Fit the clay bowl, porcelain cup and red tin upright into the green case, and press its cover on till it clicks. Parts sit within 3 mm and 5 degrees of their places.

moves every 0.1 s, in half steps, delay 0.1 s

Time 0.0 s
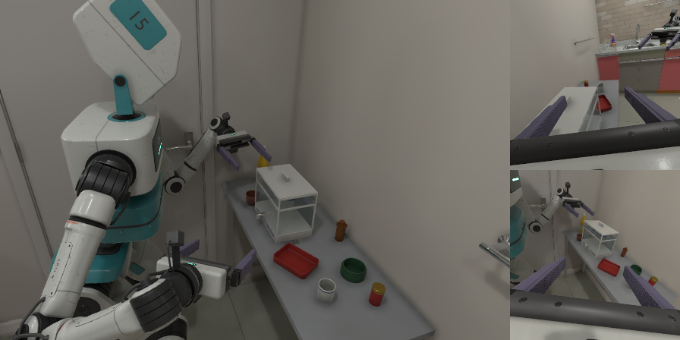C528 R487629395530536588595493470128e406647349 L503632513555522420418501443128e421671542

hold
L496504491503502499500
L492508477506502497500
L484516457514504496500
L476524439519508494500
L473532424524510493500
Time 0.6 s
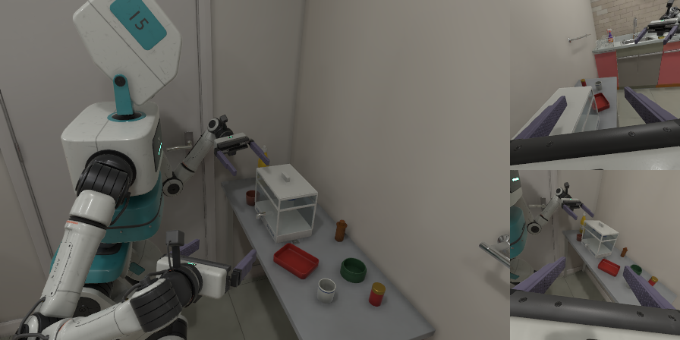C528 R487629395530536588595493470128e406647349 L501635506554527420416507446128e419672540

L471538414528512490500
L470538409528512490500
L470540409528512490500
L473542411528512490500e486506475
L475544412528514490500e494504474
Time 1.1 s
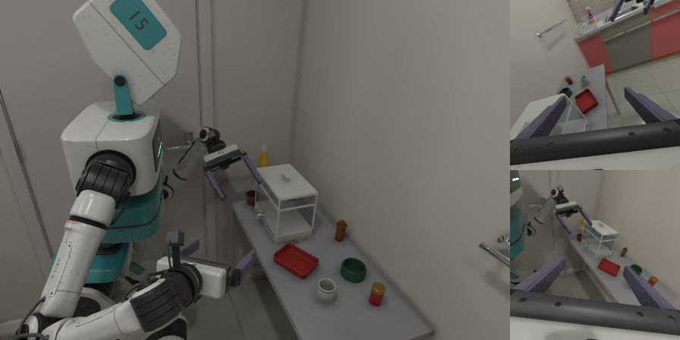C528 R487629395530536588595493470128e406647349 L493645482549543424413527459128e412674535

L477542415527512492500e498502478
L480540423524510493500
L486534438519508494500
L491524457514508496500
L494514477508504498500
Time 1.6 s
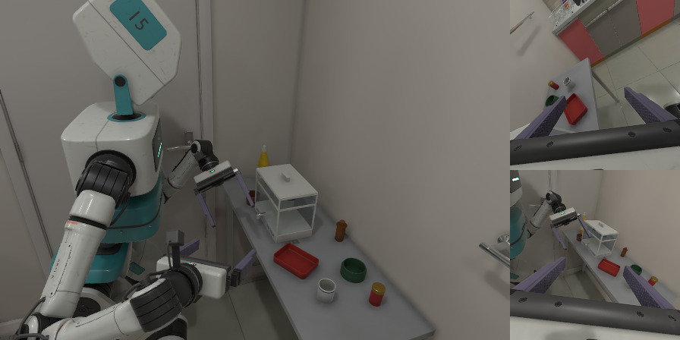C528 R487629395530536588595493470128e406647349 L488655463546555430412541474128e411675529

L498506492
hold
hold
L500498500
R500492500e500492500 L500492500e504490502
R500480500e500478500 L500480500e502478501
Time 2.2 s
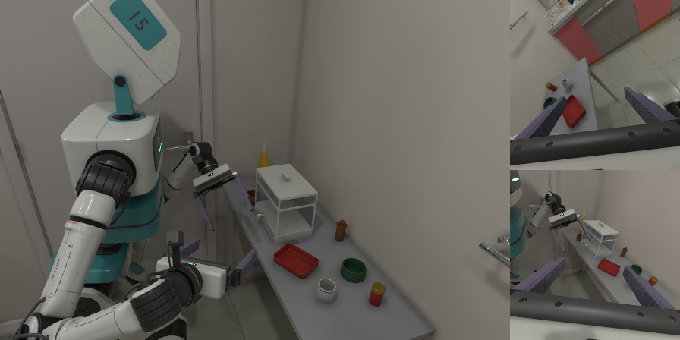C528 R487629395530536588595493470128e406647349 L487657460545557431412542477128e412675528

R500466500e500466500 L500466500e502466501
R500456500e501458498 L500456500e505460498
R500448500e505456496 L500450500e512458495
R500454500e504458497 L500454500e509460496
R500462500e500462500 L500462500e501460498
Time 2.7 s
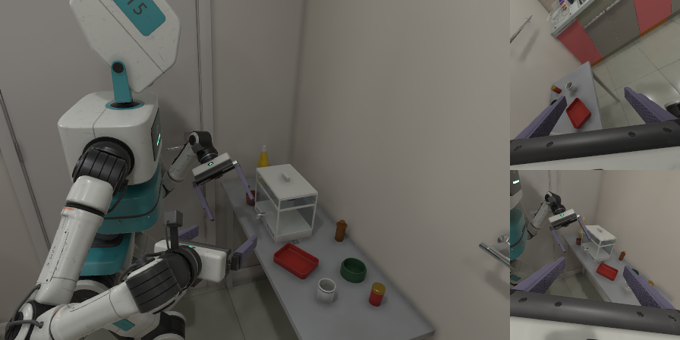C528 R487618395530536588595493470128e407638348 L487646460545557431412542477128e413666528

R500464500e499462502 L500464500e498460499
R500462500e499462502 L500462500e500460500
R500464500e499462502 L500462500e499460502
R500462500e499462502 L500462500e499460502
R500460500e500460500 L500460500e501460498
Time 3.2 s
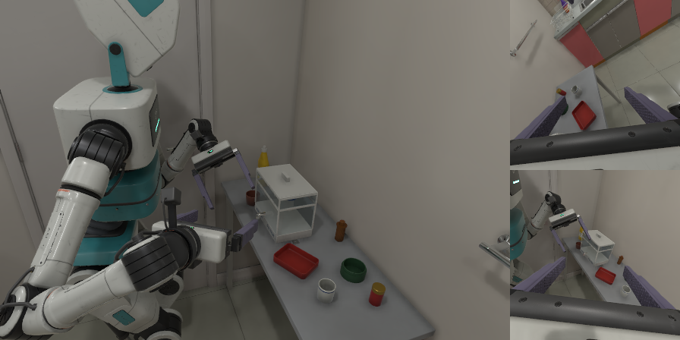C528 R487608395530536588595493470128e407628348 L487636460545557431412542477128e413656528

R500460500e500460500 L500462500e501460498
R500462500e499462502 L500462500e500460500
R500462500e499462502 L500462500e500460500
R499462502e499462502 L500462500e500460500
R500470500e496464503 L500470500e494462503
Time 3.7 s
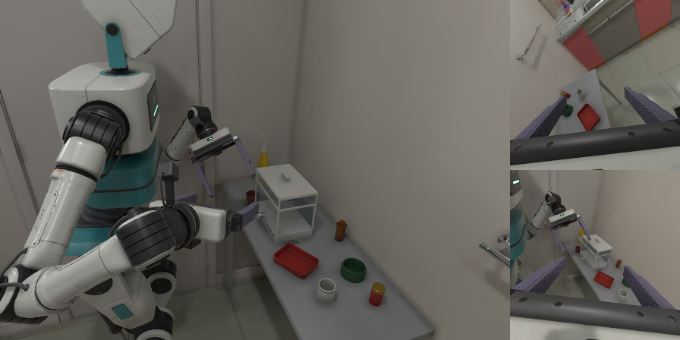C528 R487597395530536588595493470128e407617348 L487624460545557431412542477128e413645528

R500482500e495474504 L500482500e488470505
Le492486502
hold
hold
hold
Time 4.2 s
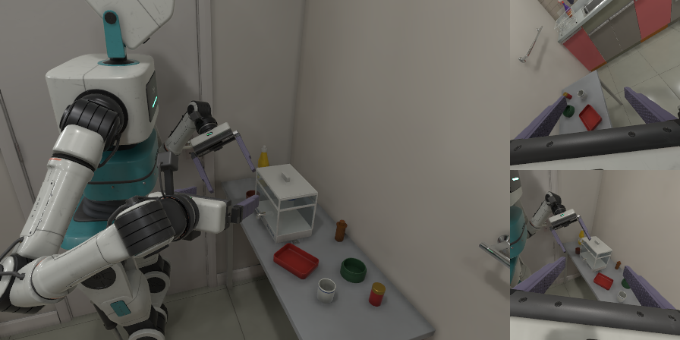C528 R487594395530536588595493470128e406612349 L487621460545557431412542477128e412639528

hold
B500500502
B500500508
B500500517
B500500526
R502500501 L499500502 B500500535
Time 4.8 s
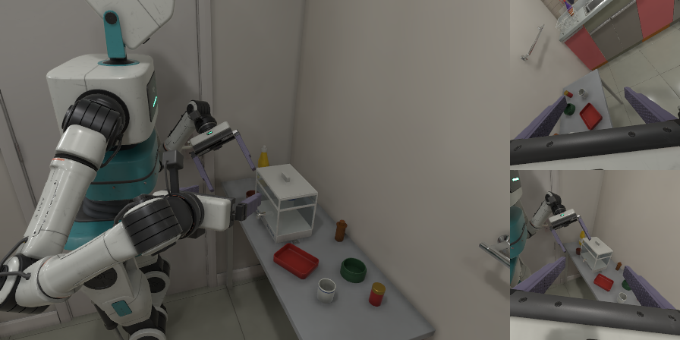C528 R489593397528536589596493473128e409612349 L487621462547557432413542475128e410639529

B500500544
B500500552
B500500559
R499500502 B500500565
B500500570
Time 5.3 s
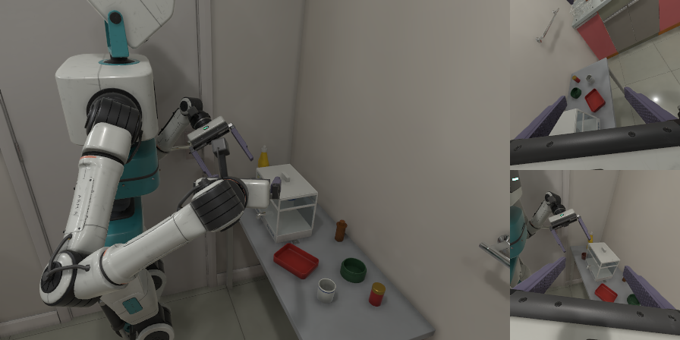C528 R499593414512536593599493490128e429612353 L486621479558557441419542460128e399639530

L499500502 B500500574
R502498501 B500500578
B500500580
B500500580
B500500580
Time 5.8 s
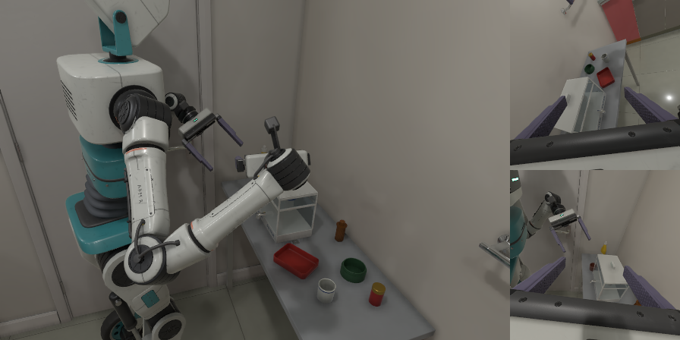C528 R510593446485536592598493518128e460611367 L479621504572557460433542439128e380639529

B500500579
B500500577
B500500573
B500500569
B500500563
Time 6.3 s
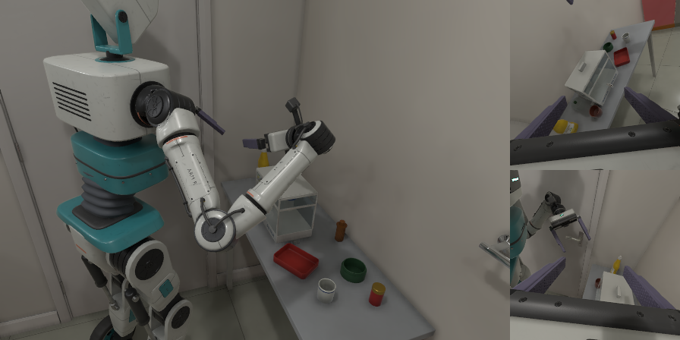C528 R510593480459536584588493546128e486611390 L464621527581556483454542422128e362639521

B500500556
B500500549
R499500497 B500500541
L502500501 B500500533
R501500498 B500500524
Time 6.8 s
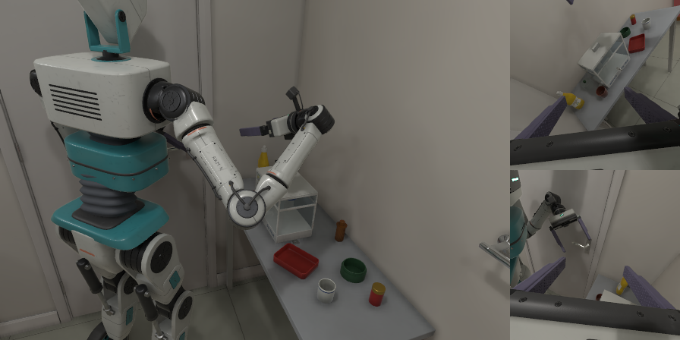C528 R505593503443536574577493563128e499612410 L450621539583556500471542414128e352639513

L503500499 B500500514
R501500498
R501500498 L501500498
hold
hold
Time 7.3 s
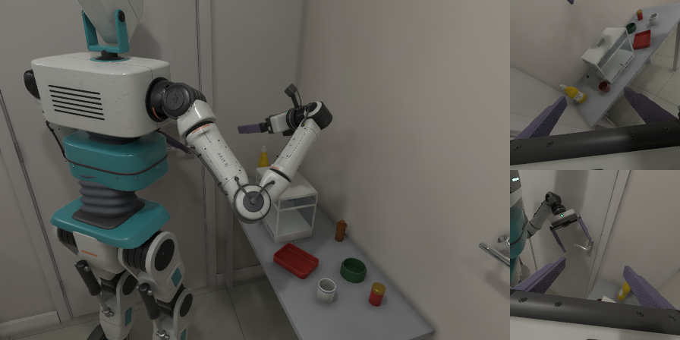C528 R503593508439536571574493567128e501612415 L447621542582557504475542413128e350639511

R499502502
R498514508498498499500
R494530515494494499500
R491550529488490496500
R488570539483488493496
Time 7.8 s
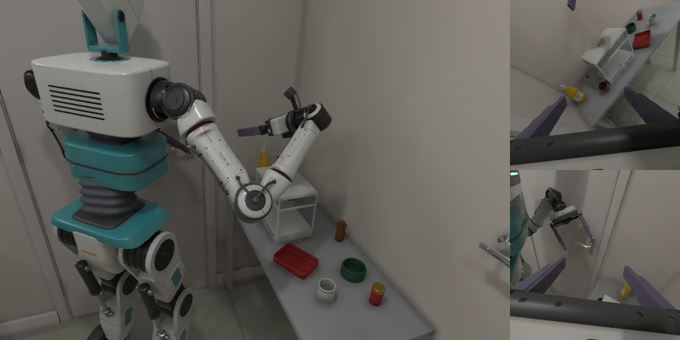C528 R502598511437538568572495569128e502611416 L447621542582557504475542413128e350639511

R489584546479486489500
R490590549476486485492
R491588547474490481500
R493582546473492479496
R496574541472494476500
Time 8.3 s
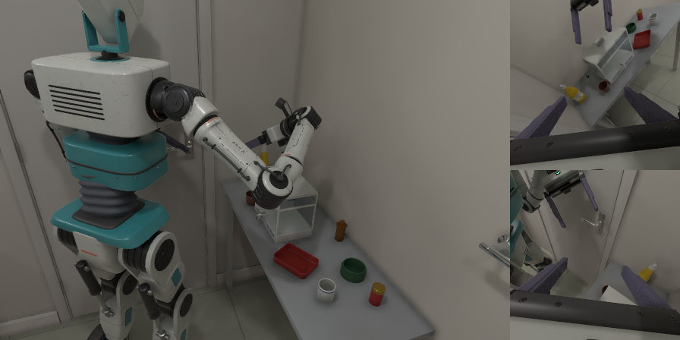C528 R499621523436559549563503578116e513604422 L447621542582557504475542413128e350639511

R501566537472496476495
R503558533473498474500
R505554530476498473495
R505550528476500473500
R504548527476500473496
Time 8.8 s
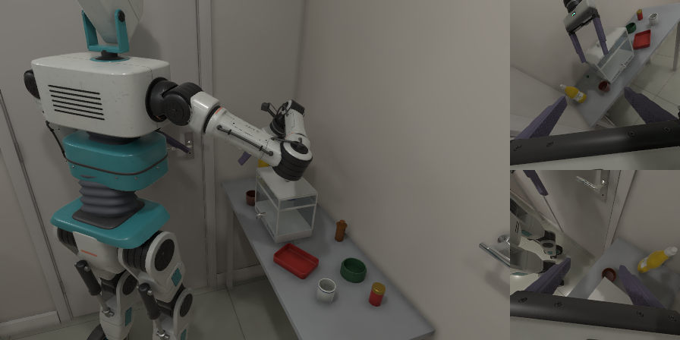C528 R499638532451583528560509579106e526592437 L447621542582557504475542413128e350639511

R504546527476498473500
R503544524477498472496
R503542524477500472500
R504542522477500472497
R504544522478498470500
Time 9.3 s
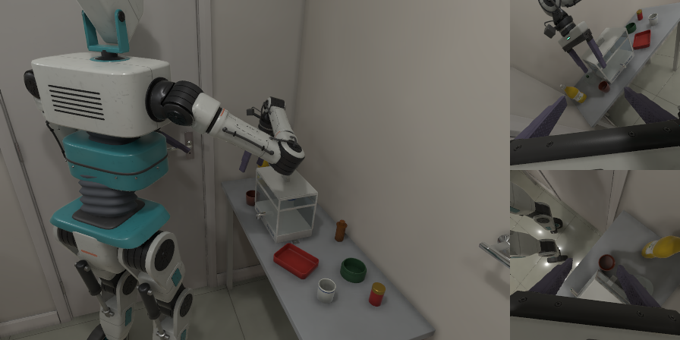C528 R500649538471595509562512578098e525599459 L447621542582557504475542413128e350639511

R502544522478496470500
R499540520480496469500
R499540520482498470497e479498568
R498540517483498468500e480488567
R499538515483496468500e477488565
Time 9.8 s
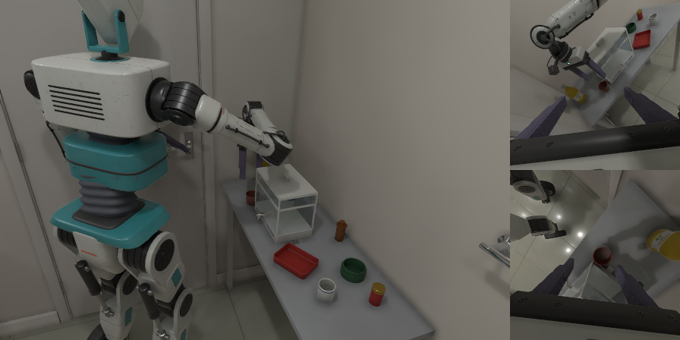C528 R500662545502599486563509577092e518603480 L447621542582557504475542413128e350639511

R497536514485494469500e471492562
R498538512486494467500e466494559
R498540508487496468500e463496555
R502542505489496474500e466498547
R506538501492496482500
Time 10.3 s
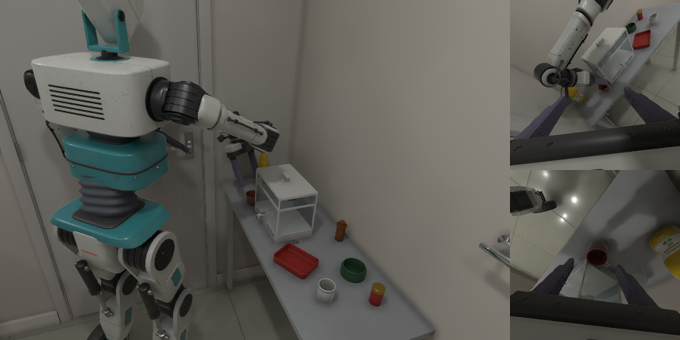C528 R500673548532591473562502579092e510601497 L447621542582557504475542413128e350639511

R508532498495498488500
R505518498
R501506498
hold
hold
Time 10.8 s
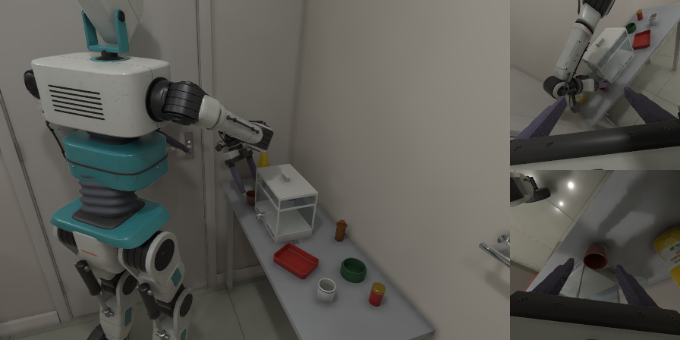C528 R501678547539587470561500579092e505602501 L447621542582557504475542413128e350639511

R504510497
R507518495
R511526492
R512528491502498501481
R511526492
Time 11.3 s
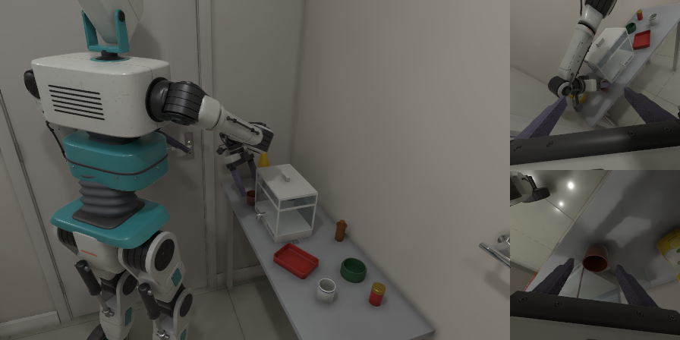C528 R503682546538587470561500579092e506603500 L447621542582557504475542413128e350639511

R508520493500500500500
R505512496
hold
hold
R500500500500500500460
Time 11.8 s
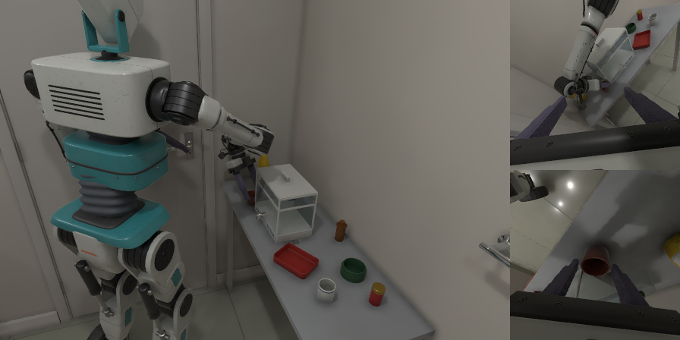C528 R505686545538588471561500580073e506604499 L447621542582557504475542413128e350639511

R499500502500500500460
R499500502500500500490
R500500500500500500490
R500500500500500500490
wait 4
R500482500
R500464504500498500500
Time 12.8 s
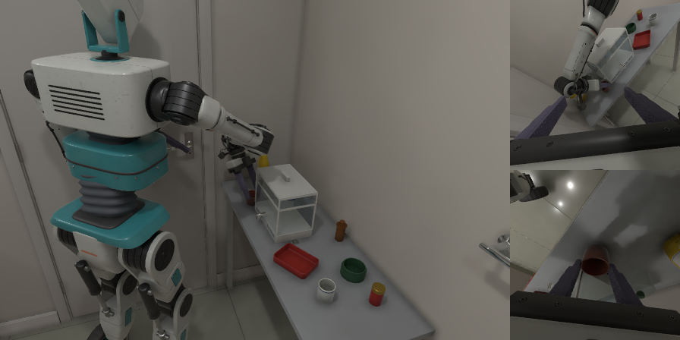C528 R505686545538588471561500580060e506604499 L447621542582557504475542413128e350639511

R508440515500492500500
R514424528500488500500
R517414541500484500500e518446521
R517410545498480499500e514440525
R522406548498478499500e512434525
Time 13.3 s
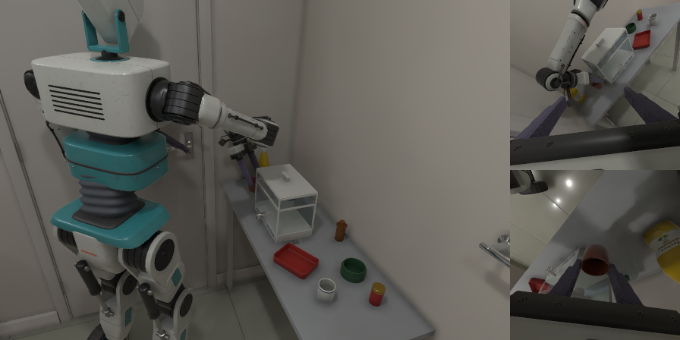C528 R507670551541588475553500585060e510596501 L447621542582557504475542413128e350639511

R526406545500476500500e515430519
R534404530500474500500e528418503
R542406507500474500500e538432480
R552414476500478500500e547458450
R556428451500482500500
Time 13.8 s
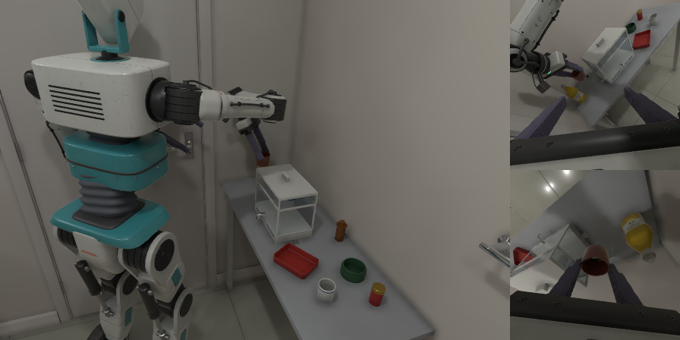C528 R515644560546588485532500595060e517576502 L447621542582557504475542413128e350639511

R557442433500486500500
R556452421498488499500
R555462414498490499500
R553468410497492501500
R552474408497492501500
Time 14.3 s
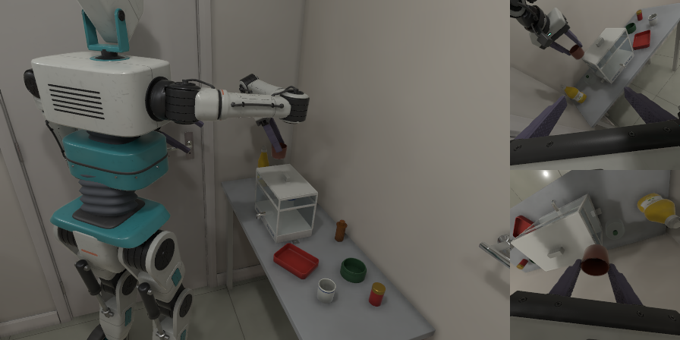C528 R530628541548588492518499598060e530569478 L447621542582557504475542413128e349639511

R552478408498494499500
R552486408500494500500
R553492406500494500500
R553498406498496499500
R555506407498496499500
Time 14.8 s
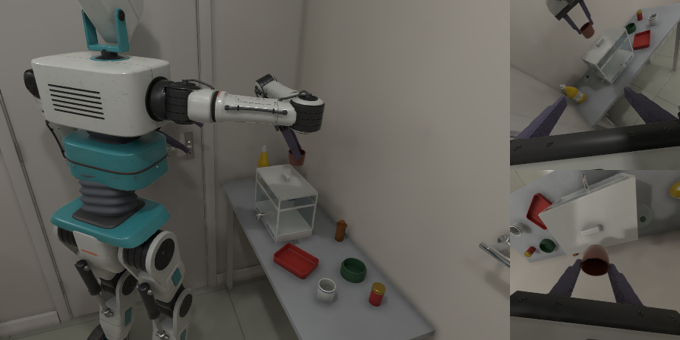C528 R543623518548588495512499599060e533565447 L447621542582557504475542413128e349639511

R554516409500496500500
R554522409500496500500e464488399
R553532410e458490409
R553540415500498500500
R551548418
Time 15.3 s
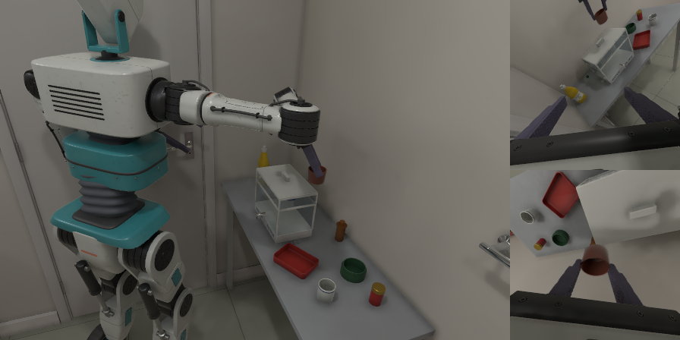C528 R559628490548588497507500600060e524561418 L447621542582557504475542413128e350639511

R549556422
R547564425
R546570432e484496480
R545572433e491500491
R544574435e495500493
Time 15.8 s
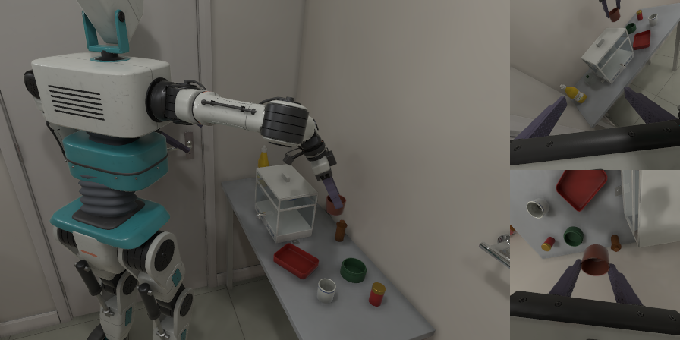C528 R572645469548588497507500600060e516557406 L447621542582556504475542413128e350639511

R542574434
R540574438500502500500
R538574441
R534568450
R523552465
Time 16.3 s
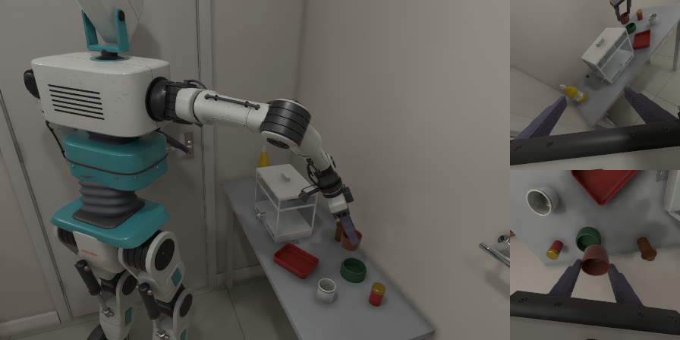C528 R584665452548588497508500600060e517558408 L447621542582557504475542413128e349639511

R513536480
R505518491
hold
hold
hold
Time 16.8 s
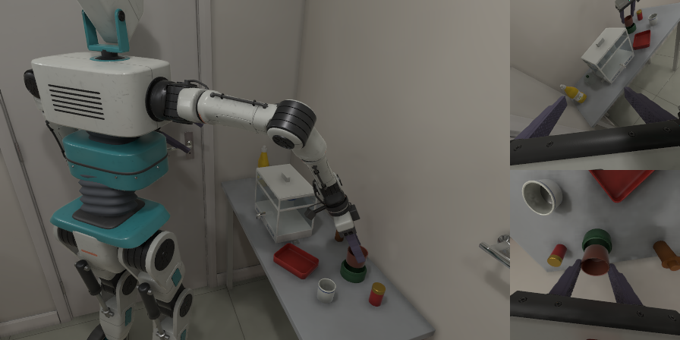C528 R587674446548588497508500600060e520559412 L447621542582557504475542413128e349639511

R500500500
R500508500
R500520500
R500532500e512516516
R500542500498500499500e517518527
R501540503e520514535
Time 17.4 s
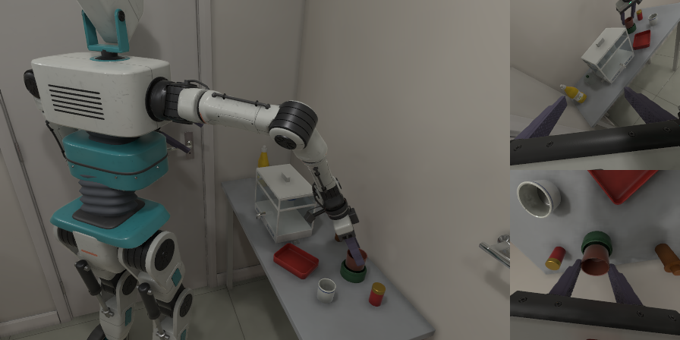C528 R587677446548588497508500600060e522561414 L447621542582557504475542413128e350639511

R500532500500500500500e518508530
R498520499500500500522
R498508499
hold
hold
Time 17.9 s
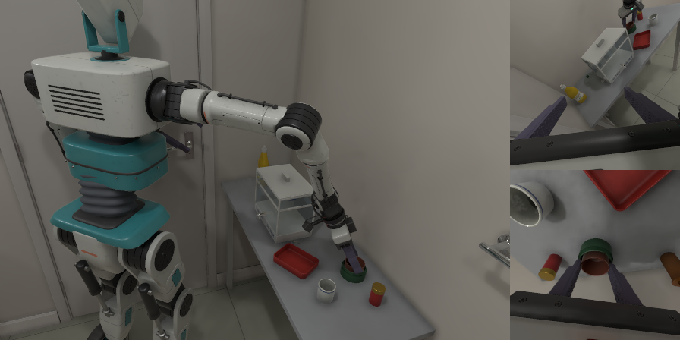C528 R587685447548587496507500600060e526563420 L447621542582557504475542413128e350639511

hold
hold
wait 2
R496486500
R491472500
R480462491
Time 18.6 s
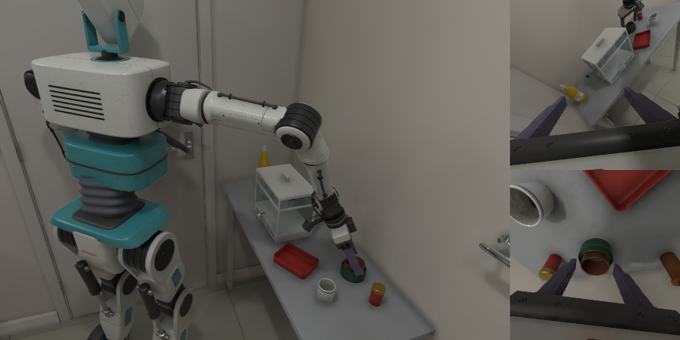C528 R587684447548587496508500600082e525563419 L447621542582557504475542413128e350639511

R467460480502502501500
R453468466501502503500
R438482451
R428488443501502503500e452476445
R424488439500504504500e446476444
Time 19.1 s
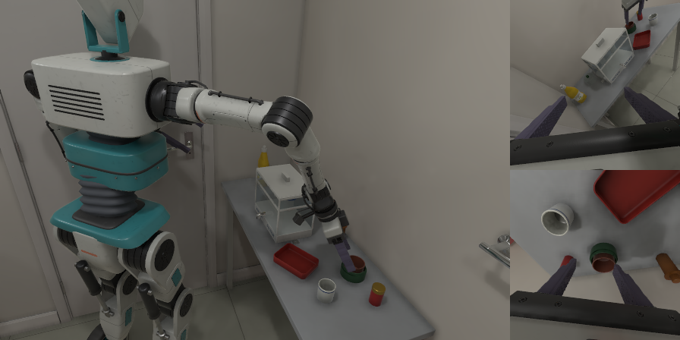C528 R578676441547588496508500600082e517556407 L447621542582557504475542413128e350639511

R426488440500502504500e445476450
R433492443500502504500e447476455
R448498454e460486469
R466508466501502503500
R488518480
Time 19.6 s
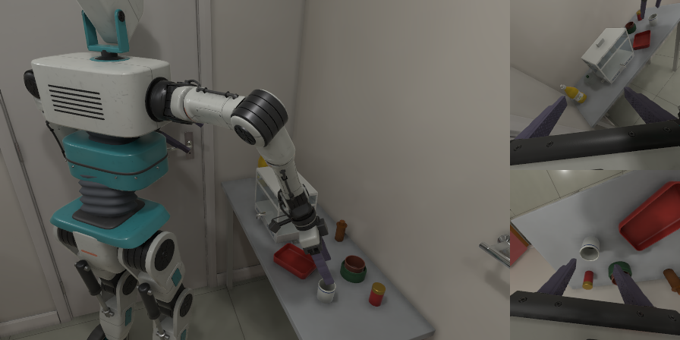C528 R558673424545589495511500599082e502550394 L447621542582556504475542413128e350639511

R503524490
R504518497
R501506498
hold
hold
R507512499
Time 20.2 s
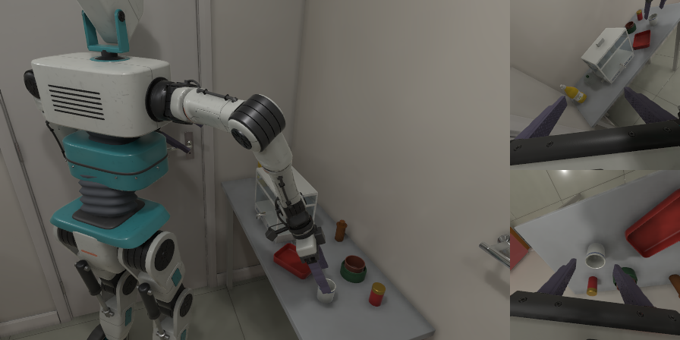C528 R556677421544590495511500599082e502553394 L447621542582557504475542413128e350639511

R514524499500500500479
R514528499
R512526499
R507516499
hold
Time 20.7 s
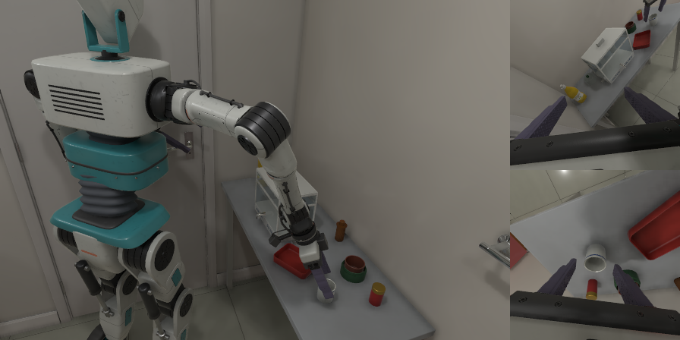C528 R559683421544590495511500599073e505557395 L447621542582557504475542413128e350639511

hold
R500498500500500500460
R500500500500500500460
R500500500500500500490
R500500500500500500490
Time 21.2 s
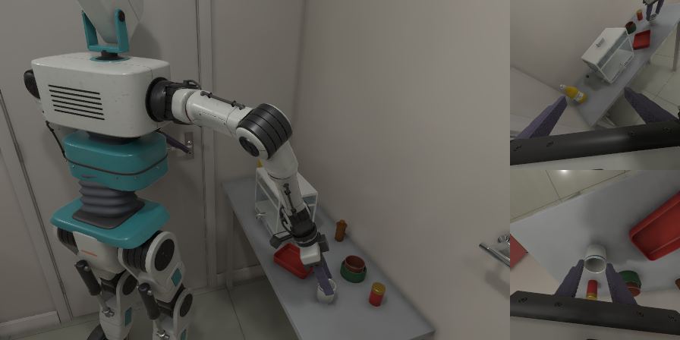C528 R559683421544590495511500599048e506557396 L447621542582557504475542413128e350639511

R500500500500500500490
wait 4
R500484500
R504466502
R515456515
R533454531500498500500
R553458549e529476531
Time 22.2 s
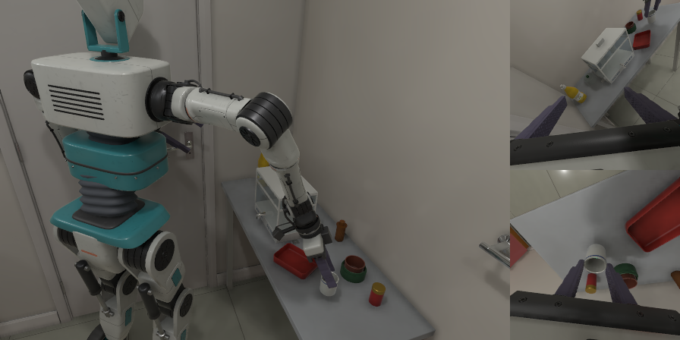C528 R562676423544590495511500599048e506552396 L447621542582557504475542413128e350639511

R569464562500498500500e536490538
R574466569500496500500
R574466569
R564472562501498498500
R552482551501498498500
